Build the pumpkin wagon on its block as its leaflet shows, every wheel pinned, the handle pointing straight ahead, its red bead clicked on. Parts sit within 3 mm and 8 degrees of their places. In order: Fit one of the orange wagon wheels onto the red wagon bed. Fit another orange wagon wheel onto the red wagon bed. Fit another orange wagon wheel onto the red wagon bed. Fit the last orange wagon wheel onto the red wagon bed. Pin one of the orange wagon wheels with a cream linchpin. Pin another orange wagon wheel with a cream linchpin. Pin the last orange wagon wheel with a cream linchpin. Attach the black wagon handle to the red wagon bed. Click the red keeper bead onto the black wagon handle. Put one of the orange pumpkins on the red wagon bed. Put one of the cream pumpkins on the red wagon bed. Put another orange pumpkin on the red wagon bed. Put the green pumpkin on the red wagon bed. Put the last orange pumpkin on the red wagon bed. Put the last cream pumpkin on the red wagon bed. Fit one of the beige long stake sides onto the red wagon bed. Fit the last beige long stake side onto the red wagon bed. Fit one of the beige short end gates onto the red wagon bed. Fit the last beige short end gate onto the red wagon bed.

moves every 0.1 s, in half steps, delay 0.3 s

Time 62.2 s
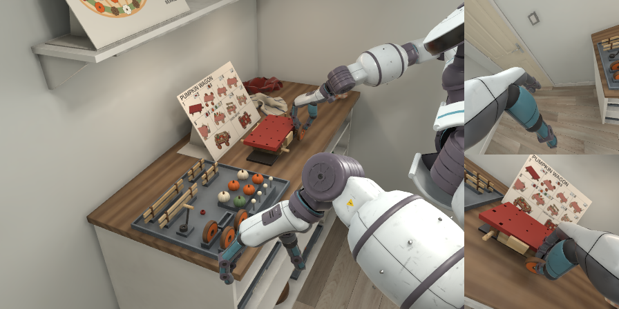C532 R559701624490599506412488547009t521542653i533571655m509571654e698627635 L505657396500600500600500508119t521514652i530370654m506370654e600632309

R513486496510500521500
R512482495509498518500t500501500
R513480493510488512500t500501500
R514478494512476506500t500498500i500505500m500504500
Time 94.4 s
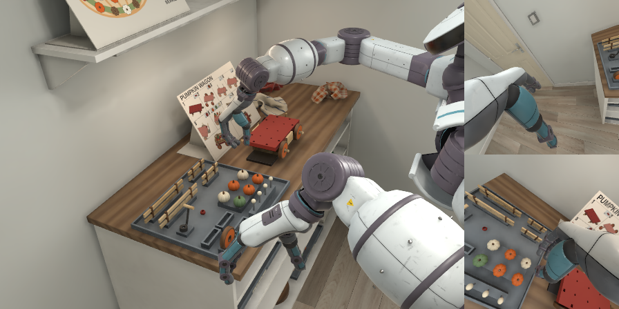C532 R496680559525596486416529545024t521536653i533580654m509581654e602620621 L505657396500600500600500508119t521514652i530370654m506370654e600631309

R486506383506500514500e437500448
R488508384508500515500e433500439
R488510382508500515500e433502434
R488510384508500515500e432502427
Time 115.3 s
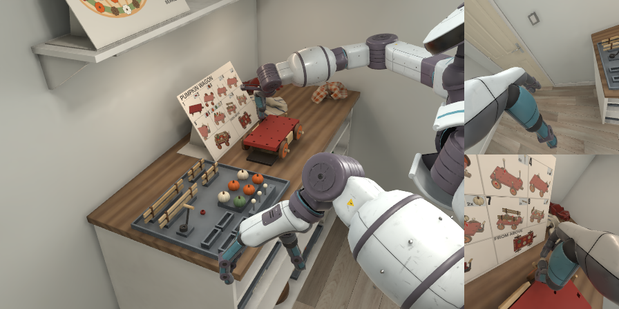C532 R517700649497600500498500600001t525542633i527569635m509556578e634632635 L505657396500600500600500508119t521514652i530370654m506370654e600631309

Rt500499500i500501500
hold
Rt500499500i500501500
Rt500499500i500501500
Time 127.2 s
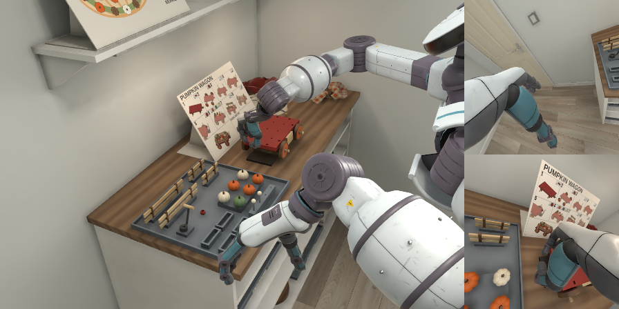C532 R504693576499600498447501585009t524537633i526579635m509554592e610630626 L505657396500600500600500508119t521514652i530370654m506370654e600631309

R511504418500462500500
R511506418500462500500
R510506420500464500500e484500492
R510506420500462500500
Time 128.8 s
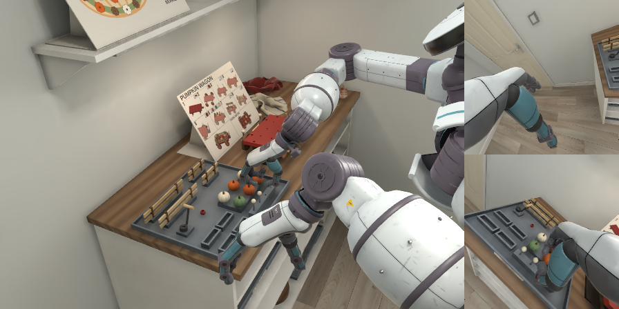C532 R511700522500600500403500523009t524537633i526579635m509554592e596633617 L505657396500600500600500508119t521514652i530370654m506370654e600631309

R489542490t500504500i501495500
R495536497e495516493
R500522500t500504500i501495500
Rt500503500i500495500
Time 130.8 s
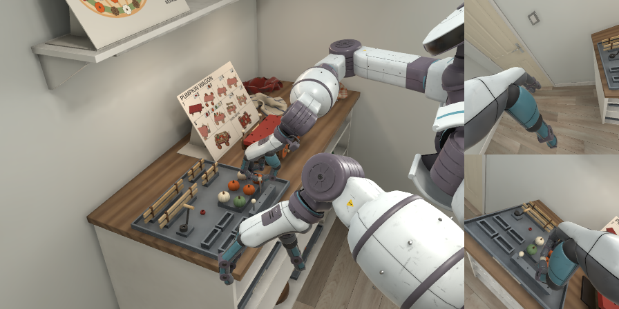C532 R511693523500600500403500523000t524542633i527571635m509554580e595630617 L505657396500600500600500508119t521514652i530370654m506370654e600631309

R546486600500476500500e625484559
R547490601498476499500e627488549
R547492601498476499500e632490545
R546494600500476500500e628492536
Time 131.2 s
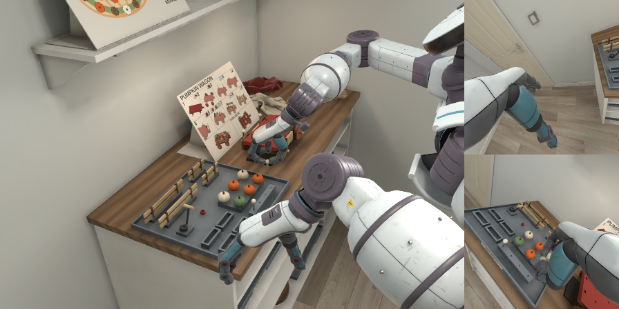C532 R518688540499600500401499511001t524542633i527571635m509555579e613625628 L505657397500600500600500507119t521514652i530370654m506370654e600632309

R547498601501476498500e621492526
R547496602501476498500e616492519
R545498601498476499500e613494513
R546500600498476499500e606498507
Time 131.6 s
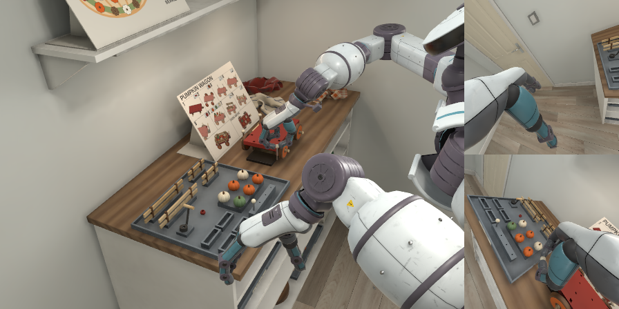C532 R528686561499600500400499493001t524542633i527571635m509555579e640623637 L505657396500600500600500507119t521514652i530370654m506370654e600632309

R546494600500476500500e596496502
R547500601501476498500e586502499
R547498601498474499500e574504495
R546498600498474499500e568502494
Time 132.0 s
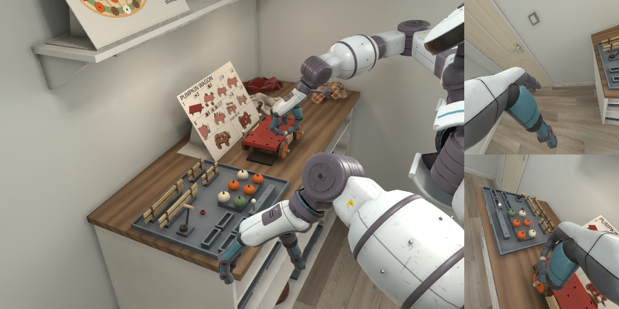C532 R538685582499600500403499476001t524542633i527571635m509555579e663622640 L505656396500600500600500508119t521514652i530370654m506370654e600631309

R546500600501476498500
R546500600501478498500
R544502594501480498500
R539506583501486498500
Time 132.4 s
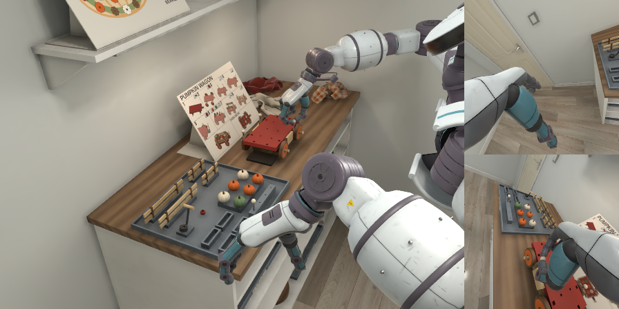C532 R548685603498600500409498459001t524542633i527571635m509555579e680622639 L505657396500600500600500508119t521514652i530370654m506370654e600631309

R531510567
R518524543499498497500
R504534522
R498540508e495500502
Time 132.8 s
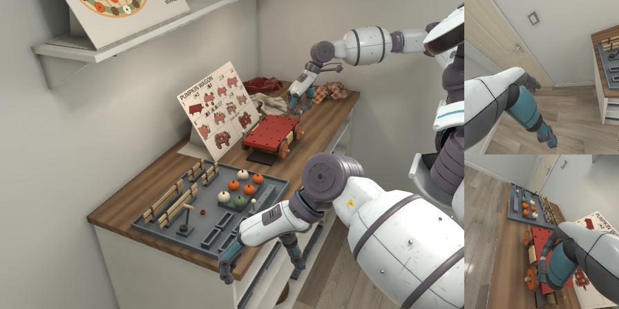C532 R556685621498600500415498448001t524542633i527571635m509555579e689624638 L505657397500600500600500508119t521514652i530370654m506370654e600631309

R496536503
R497520501
hold
hold
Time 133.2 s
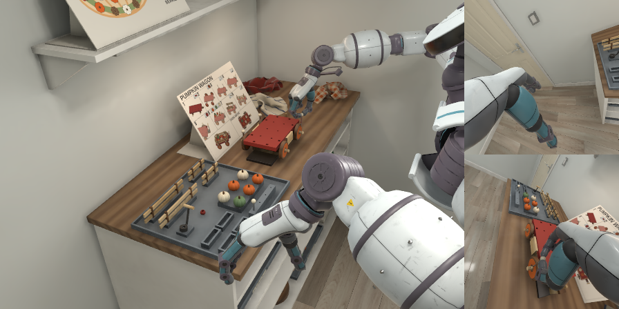C532 R557693626499600499415499448001t524542633i527571635m509555579e690625638 L505657397500600500600500508119t521514652i530370654m506370654e600631309

hold
R501506498499500502500
R501508498
R503510499499500502500
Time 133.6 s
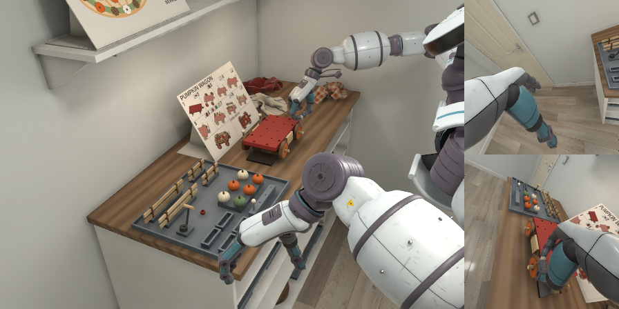C532 R557694626499600499415499448001t524542633i527571635m509555579e689625638 L505657396500600500600500508119t521514652i530370654m506370654e600632309

R500506500
R500508500
R500510500
R500514500
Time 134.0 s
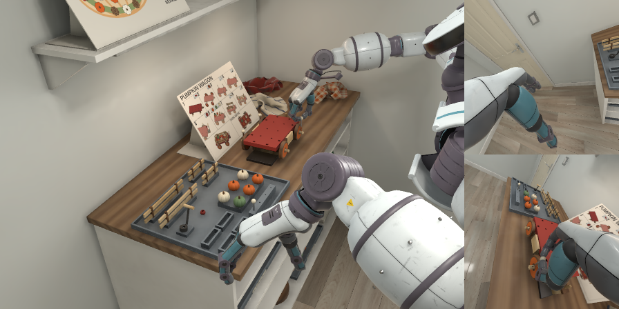C532 R557696626498600499415498448001t524542633i527571635m509555579e690626638 L505657396500600500600500508119t521514652i530370654m506370654e600632309

R500516500497500501500
R500516500495500502500
R502516501493500505500
R502514501493500505500
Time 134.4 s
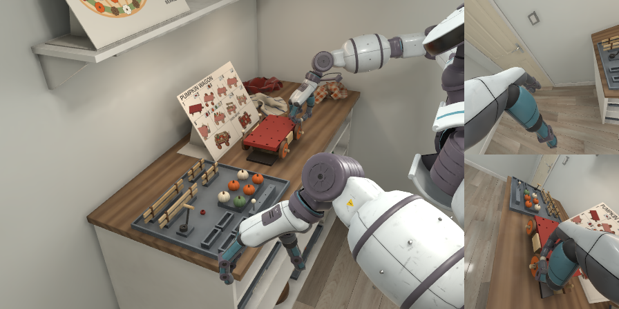C532 R557698626498600499415498448001t524542633i527571635m509555579e690626638 L505657396500600500600500508119t521514652i530370654m506370654e600632309

R501510503493500505500
hold
hold
hold
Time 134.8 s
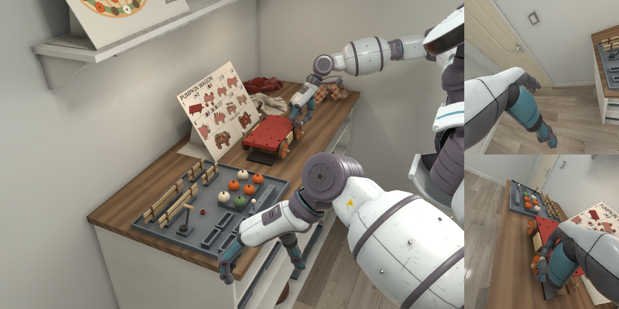C532 R557701626495600493415492448000t524543632i527571634m509555579e690628637 L505657396500600500600500508119t521514652i530370654m506370654e600632309

Rt501502500i500498500
R502506501t500500501i500499500
Rt500499500i500501500
Rt500499500
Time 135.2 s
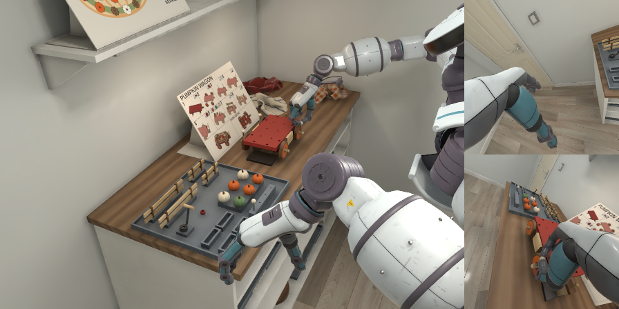C532 R557701626494600492415491448000t524543632i527571634m509555579e691628637 L505657396500600500600500508119t521514652i530370654m506370654e600632309

R500504500t500499499i500501499
Ri500501500
Rt500495500i499505500m500500501
R500498500t501493501i499509500m500499506
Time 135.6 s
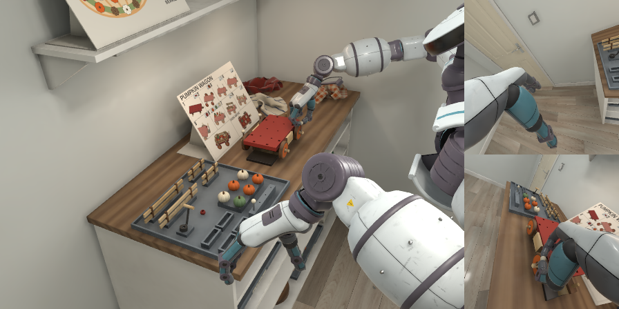C532 R557701626494600492415491448003t524541632i527572635m509555579e691628637 L505657396500600500600500508119t521514652i530370654m506370654e600632309

R500482500t500494501i499507500m500500507
R499464497t500500501i500502501m500500507
R492454485t500503501m500500507
R485456468m500499506
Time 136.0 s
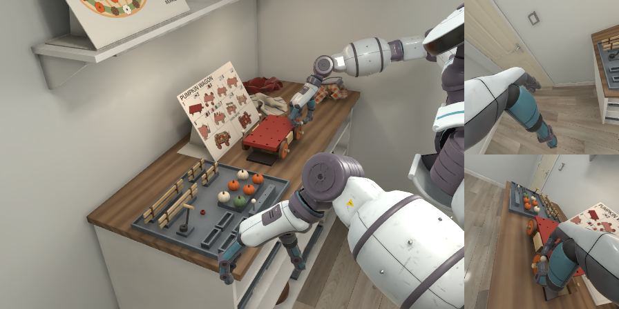C532 R557701626494600492415491448011t524535632i526579634m509555583e691628637 L505657396500600500600500508119t521514652i530370654m506370654e600632309

R472468441499504497500
R462480420501510498500m500500502e472486506
R454490405501512498500
R451494399503514499500
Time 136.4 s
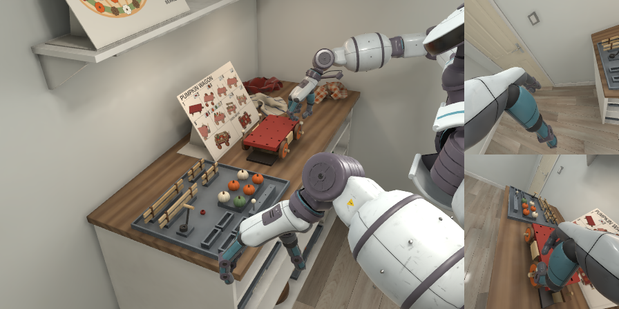C532 R555692621494600492415491448009t524537633i526580635m509554591e691627637 L505657396500600500600500508119t521514652i530370654m506370654e600632309

R451502394503516499500
R451502394502516501500e438494507
R451504394502516501500e426492505
R451506394503516499500e413492503
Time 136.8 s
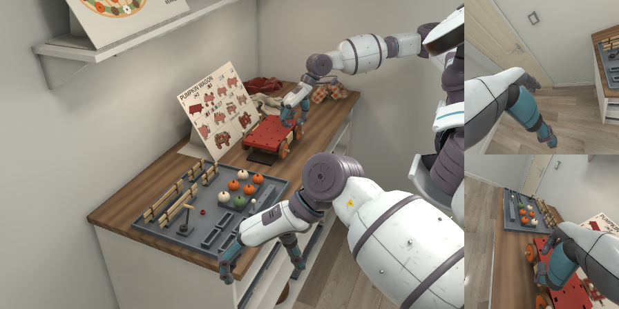C532 R546691601496600494410494457009t524538634i526580635m509554593e683625639 L505657396500600500600500508119t521514652i530370654m506370654e600632309

R452510392501516498500
R451508394501516498500
R451508394503516499500
R451508394502516501500e389510484
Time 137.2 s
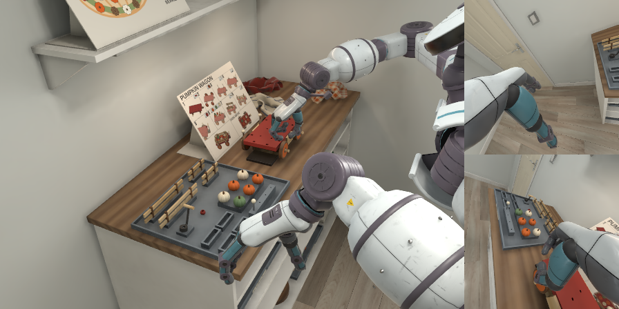C532 R536692579497600496406496468009t524538634i526580635m509554593e667623640 L505657396500600500600500508119t521514652i530370654m506370654e600631309

R451508394502516501500e384510477
R451508394501516498500e379512469
R451510394501516498500e376518461
R450510396503516499500e374520452
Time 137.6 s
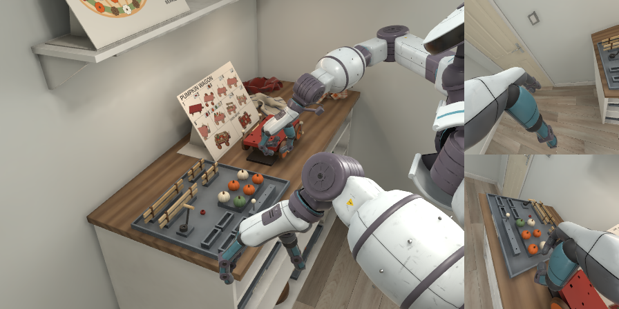C532 R526693557497600498402497479009t524538634i526580635m509554593e645625638 L505656397500600500600500508119t521514652i530370654m506370654e600631309

R453510395503514499500e376516443
R453510398501514498500e382514437
R457512404501512498500e395516437
R462514416e413516442
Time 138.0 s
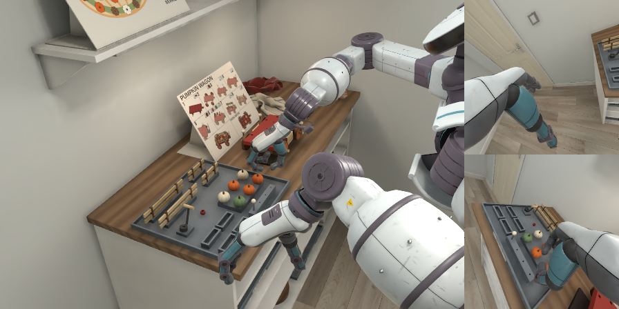C532 R516695535499600499400499490009t524538634i526580635m509554593e619629630 L505657397500600500600500508119t521514652i530370654m506370654e600631309

R472514436502504501500
R482514461
R491508482
hold
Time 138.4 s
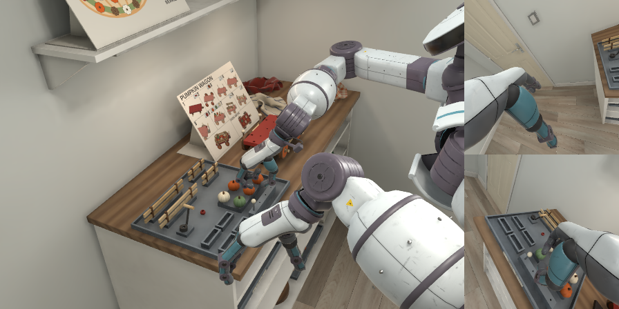C532 R507698516501600500400501497009t524538634i526580635m509554593e597631618 L505657396500600500600500508119t521514652i530370654m506370654e600631309

hold
hold
R496518491
R492534485500498500500t500501500i500498500
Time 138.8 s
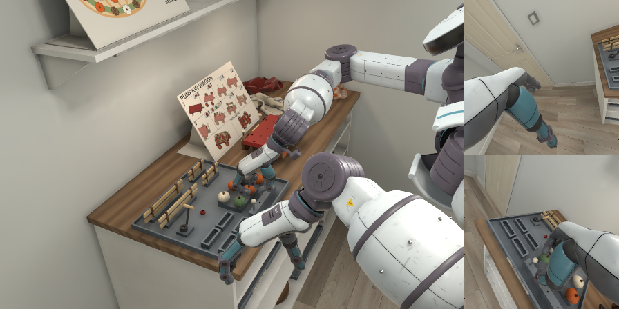C532 R505700513500600500400500498009t524538634i526580635m509554593e591633613 L505657397500600500600500508119t521514652i530370654m506370654e600631309

R495542488t500504500i500495500
R496534495i500495500e497516496
R500522500t500504500i501495500
Ri501495500
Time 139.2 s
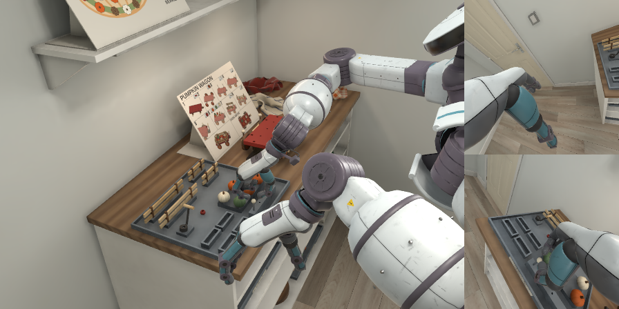C532 R504704511500600500400500497008t524538634i526578635m509554593e590636612 L505657396500600500600500508119t521514652i530370654m506370654e600631309

Rt500498500i500499500
Rt500500499i500499499m500500499
Rt500503498i500497498m500500496
Rt501505497i501496498
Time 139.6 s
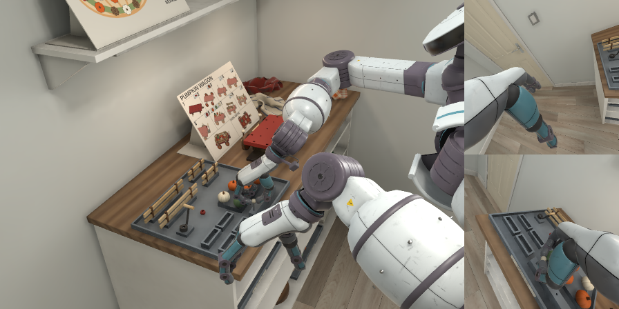C532 R504708511500600500400500497002t524542634i527573636m509554593e590638611 L505657397500600500600500508119t521514652i530370654m506370654e600631309

Rm500500496
Rt501506498i501495498m500500496
R500496500t500505499m500500496
R500482500m500500496
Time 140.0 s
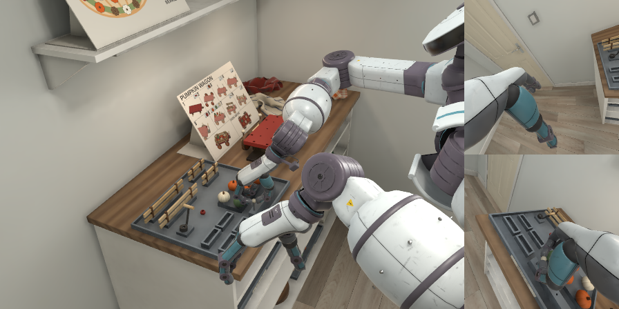C532 R504708511500600500400500497001t524542632i527572635m509554589e590638612 L505657396500600500600500508119t521514652i530370654m506370654e600631309

R500466500m500500496
R500450500i501495498m500500496
R502444501m500500496e500462504
R506450514
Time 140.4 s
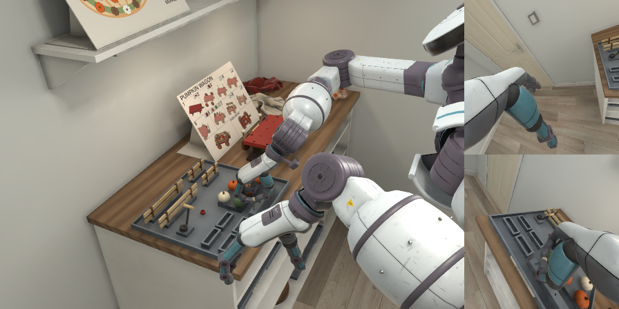C532 R504705511500600500400500497000t524544632i527571635m509554584e590638612 L505657396500600500600500508119t521514652i530370654m506370654e600632309

R513464531t501505499m500501498
R525476556498496499500
R533480575498494499500e576482554
R541484591500492500500e591480560
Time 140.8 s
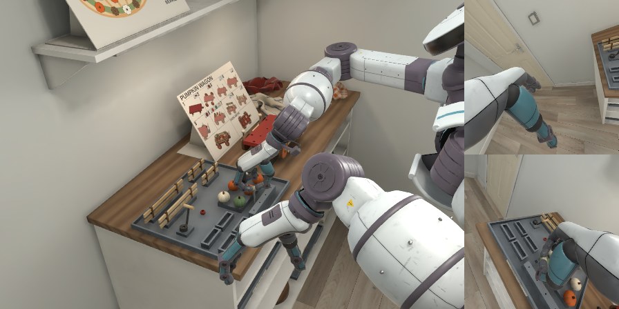C532 R505695513500600500400500497000t524544632i528571635m509555579e591631613 L505657396500600500600500508119t521514652i530370654m506370654e600631309

R543484596500490500500e599480557
R547488598500490500500e607484555
R544486599500490500500e610484549
R544488599499490497500e609486542
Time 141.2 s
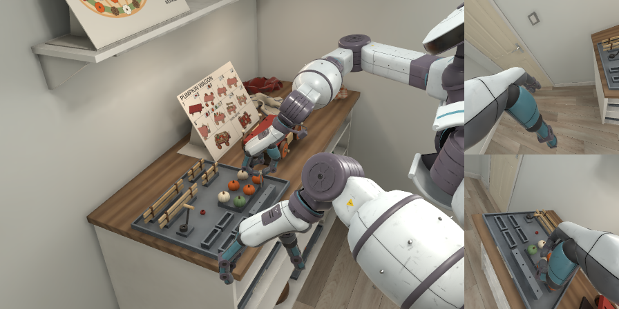C532 R512691529499600500400499492000t524544633i528571635m509556578e605628623 L505657397500600500600500507119t521514652i530370654m506370654e600631309

R544488599499490497500e608486535
R544488599500490500500e610486531
R546490600500490500500e607490523
R547490598499490497500e603492519
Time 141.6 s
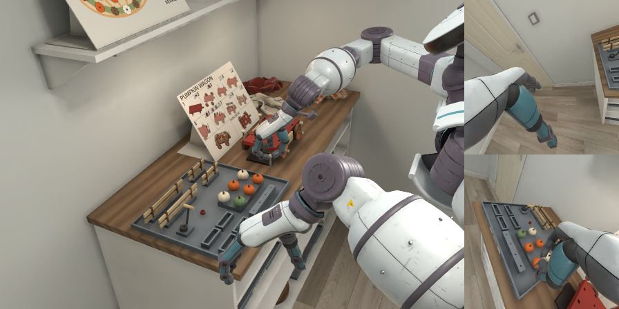C532 R522688549500600500401500485000t524544633i528571635m509556578e628625634 L505657396500600500600500508119t521514652i530370654m506370654e600631309

R544486599498490499500e597490512
R543496596498490499500e593498507
R540492592500490500500e584498502
R537500577e565500500
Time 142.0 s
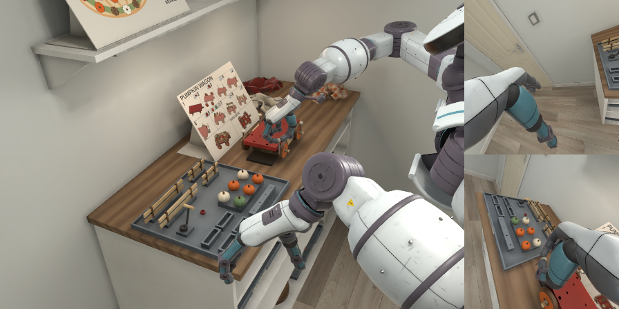C532 R531686570499600499403499477000t524544633i528571635m509556578e650622639 L505657396500600500600500507119t521514652i530370654m506370654e600632309

R529510562e546504499
R514520539
R504536518501498498500
R496540507
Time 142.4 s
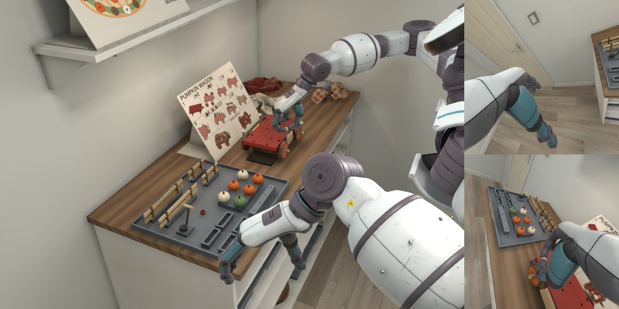C532 R539685588499600499404499472000t524544633i528571635m509556578e668622640 L505657397500600500600500508119t521514652i530370654m506370654e600631309

R494534504
R497522501
hold
hold
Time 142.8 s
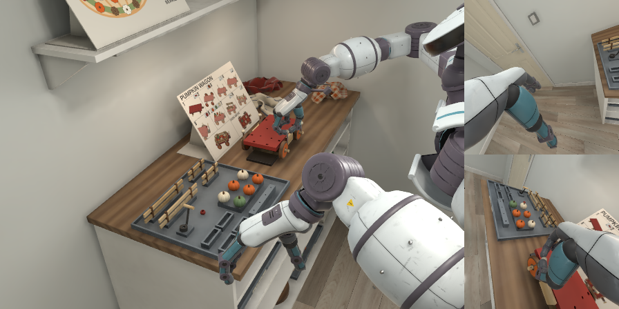C532 R540692592500600499404500471000t524544633i528571635m509556578e671624640 L505657396500600500600500508119t521514652i530370654m506370654e600632309

hold
R500504496504502505500
R499506493509500509500
R501506494
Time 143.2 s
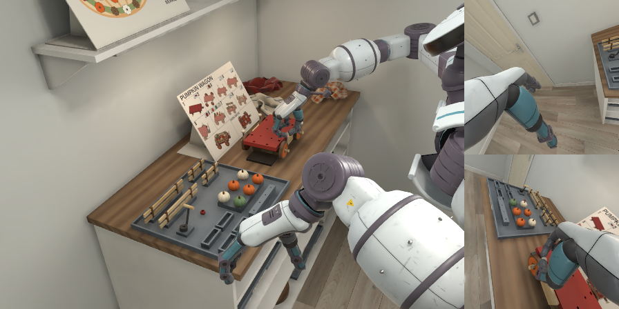C532 R540694592500600499404500471000t524544633i528571635m509556578e671625640 L505657396500600500600500508119t521514652i530370654m506370654e600632309

R501506498
R500508500
R500510500
R500514500
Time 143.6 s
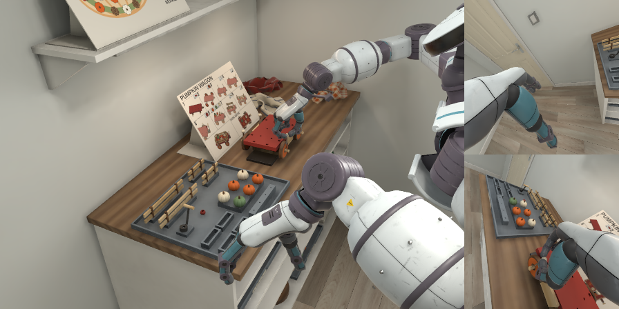C532 R540695591496600503404497471000t524544633i528571635m509556578e672626640 L505657396500600500600500508119t521514652i530370654m506370654e600632309

R500516500
R501516503496500503500
R501516503493502505500
R501514503491502504500
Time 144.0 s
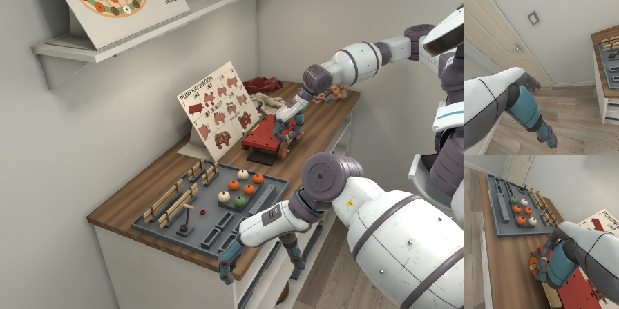C532 R540697591496600503404497471000t524544633i528571635m509556578e672626640 L505657396500600500600500508119t521514652i530370654m506370654e600632309

R502510501493500505500t502504498
hold
R500502500
hold
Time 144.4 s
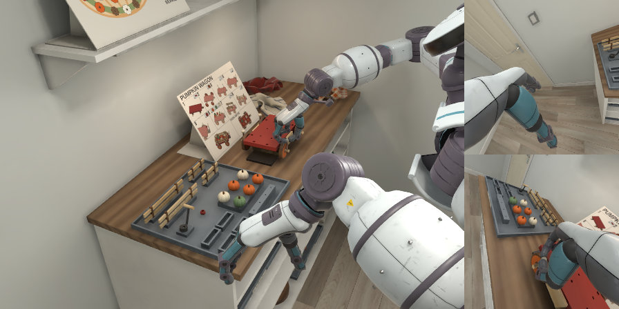C532 R540700591493600498404493472000t524544633i528571635m509556578e673628640 L505657396500600500600500508119t521514652i530370654m506370654e600632309

hold
Rt500503499i500496498
Rt500501500i500499500
Rt500499500i500501500
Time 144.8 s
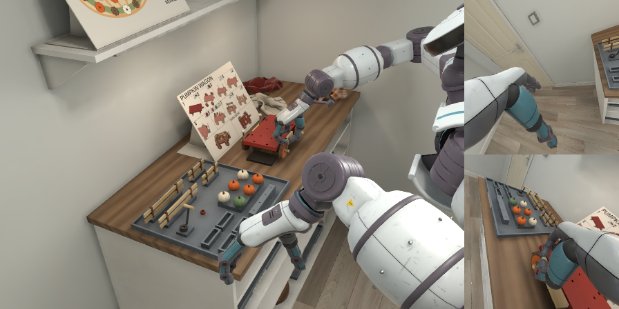C532 R540701591492600497404492472000t525544633i528571635m509556578e674629640 L505657396500600500600500508119t521514652i530370654m506370654e600632309

hold
Rt500499500i500501500
R500502500t500499500i500501500
Rt500497500i500503500
R500498500t500492500i499508499m500499504
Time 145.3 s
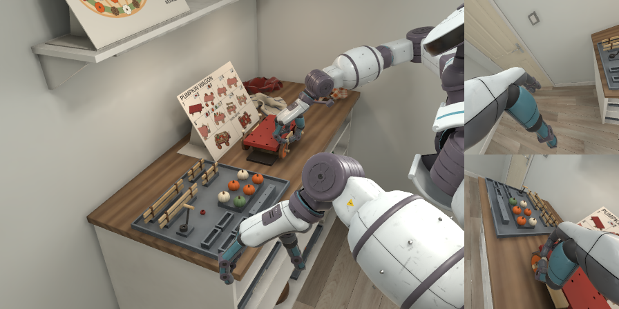C532 R540701591492600497404492472001t525543633i527572636m509556578e674629640 L505657396500600500600500508119t521514652i530370654m506370654e600632309

R500484500m500500507e500488500
R497468496t499500500i499501500m500500507
R491464482m500500508
R481474463498498499500t499503500m500500507
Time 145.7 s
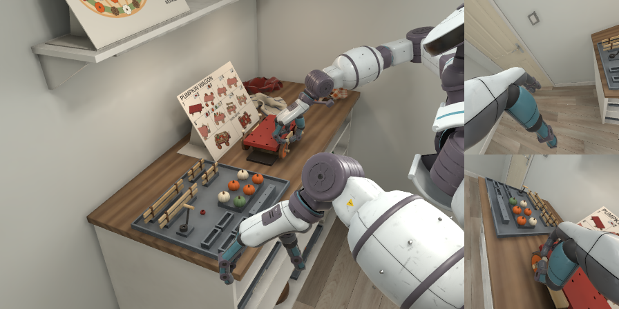C532 R540701591492600497404492472006t525539633i527576635m509555579e674629640 L505657396500600500600500508119t521514652i530370654m506370654e600632309

R465482442499492497500m500500505
R451490424501488498500m500500503e417496500
R437494412501482498500e396492496
R433496407501478498500
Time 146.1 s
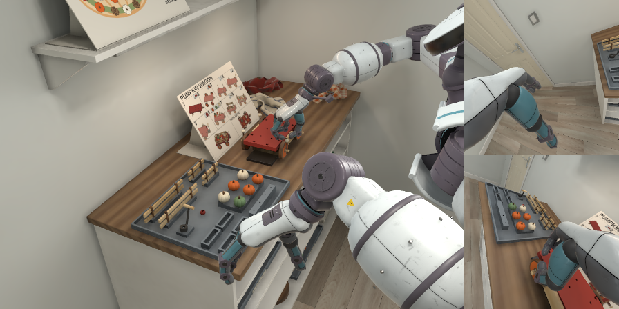C532 R538695587492600497404491472007t524539633i526578635m509555590e672627640 L505657396500600500600500508119t521514652i530370654m506370654e600631309

R430498408501476498500
R429500410501476498500e385502479
R423500413500476500500e384498472
R420500414500476500500
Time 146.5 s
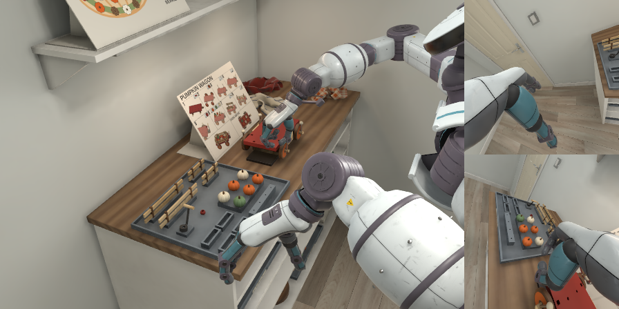C532 R526693570494600497409494460007t524539633i526577635m509555593e651626639 L505657396500600500600500508119t521514652i530370654m506370654e600631309

R419500416501476498500
R420500419503478499500e390506455
R417500420502478501500e392504447
R417500421502476501500e395508442
